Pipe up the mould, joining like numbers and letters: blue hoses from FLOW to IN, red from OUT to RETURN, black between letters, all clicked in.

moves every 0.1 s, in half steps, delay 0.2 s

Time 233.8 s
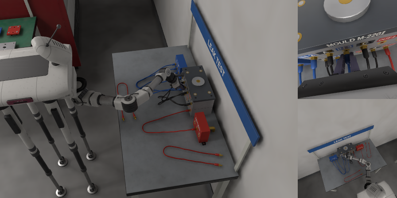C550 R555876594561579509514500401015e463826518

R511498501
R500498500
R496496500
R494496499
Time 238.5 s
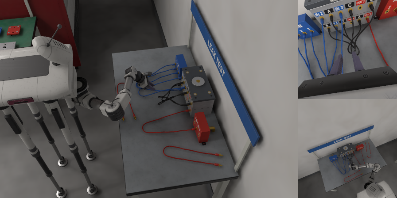C550 R499864585563577509514500401029e444810491

R499500502 B501499500
B501495500
B502489500
B502482500
B503476500
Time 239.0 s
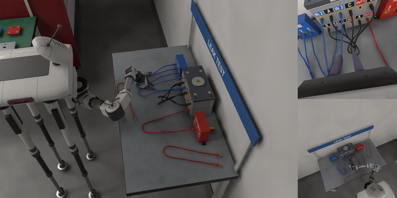C550 R500864584563577509515500401029e445810490

B504471500
B505467500
B505464501
B505461501
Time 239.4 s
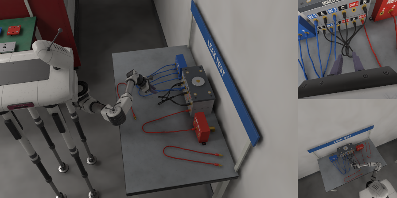C550 R503864574563577509515500401029e448810478

B506459500
B506459500
B506460500
B505462500
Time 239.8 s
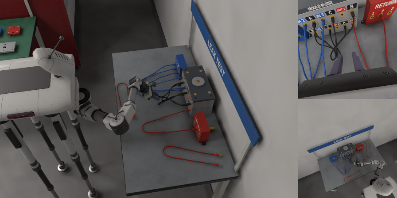C550 R508864557563577510515500401029e454810461

B505465500
B504469501
B504474501
B503479500
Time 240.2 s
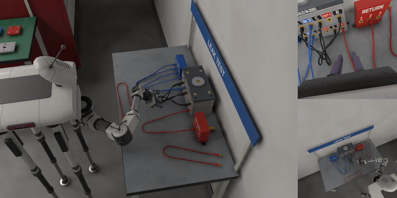C550 R513864542563577510515500401029e458810446

B502485500
B501491500
hold
hold
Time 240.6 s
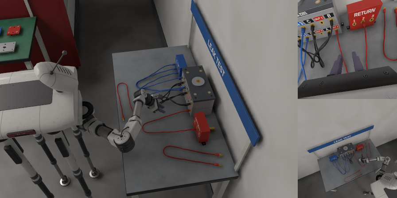C550 R516864534563577510515500401029e460810440

hold
hold
hold
R519500483500502500500
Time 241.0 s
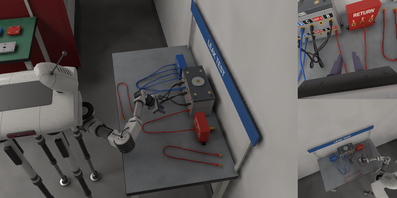C550 R516864534563577510515500401029e460810440

R541500462
R563500439500504500500
R580500423500506500500
R590500415500508500500
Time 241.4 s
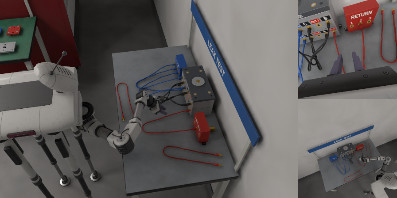C550 R524864526563577508513500401029e458812436

R594502412500508500500
R595500410501508498500
R595500408499508497500
R597500409498506499500
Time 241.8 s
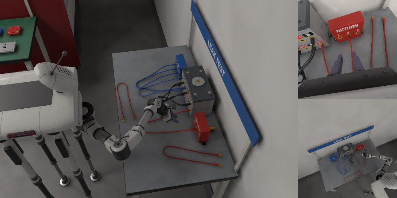C550 R544865508563577505507501400029e454817431

R596500411500506500500
R595500410501508498500
R595502410499508497500
R595510415498508499500
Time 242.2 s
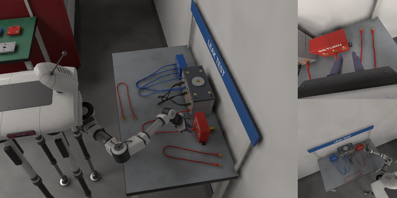C550 R563865491564577502503500400029e456821431

R589524426500506500500
R573548446501504498500
R555572469499504497500
R539584488
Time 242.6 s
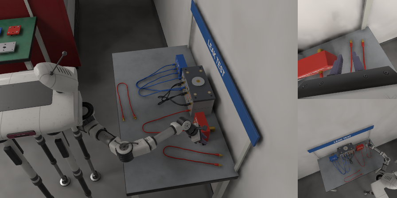C550 R584871472564577499498500400029e463828437

R527584500
R518570504500502500500
R513550502
R506526501
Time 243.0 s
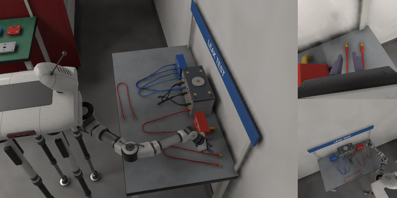C550 R590886470564577498497500400029e468837441

R502508501
hold
hold
hold
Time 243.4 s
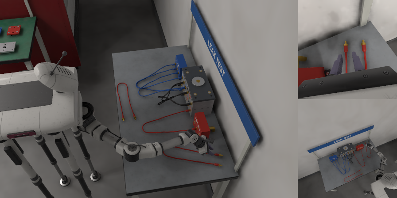C550 R591891471564577497496500400029e468839442

hold
R515510501
R530522501500498500503
R538532505
R539534501
R529532501
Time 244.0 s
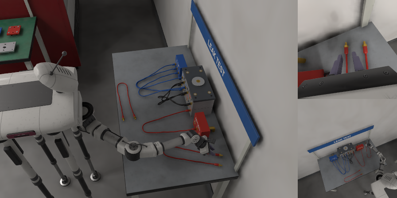C550 R596894471564577498497500400029e472842448

R517530502
R509524500
R504520500
hold
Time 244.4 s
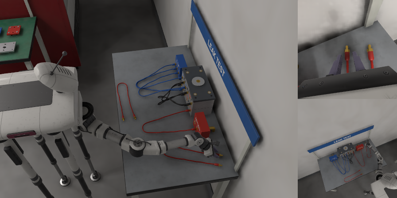C550 R601901471564577498497500400032e475846454

hold
hold
R500506500500500500486
hold
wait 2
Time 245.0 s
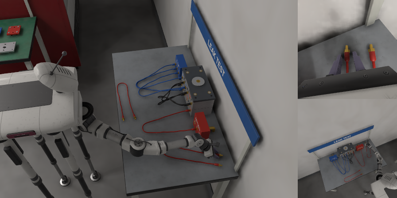C550 R602902471565576498497500400032e475847454

hold
hold
hold
hold
R503506495
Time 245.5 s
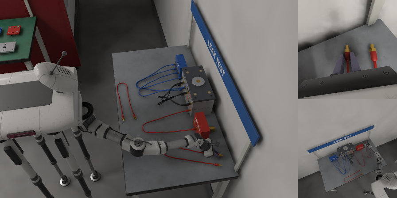C550 R602902472565576499497501400018e475847454

R505506494497500501482
hold
R504506497500500500500
hold
hold
